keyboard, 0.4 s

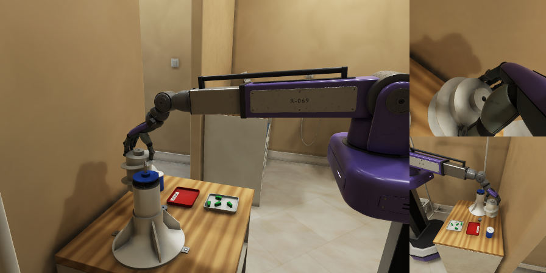R -233 353 866, 0 100 0, -96 0 29, 84, tips 15 1 123, 22 101 120, 4 100 123, -12 95 119, -28 95 102. Camera 584, 1 30 95, 100 -2 0

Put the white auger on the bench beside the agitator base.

> a7 f65 w24 x14
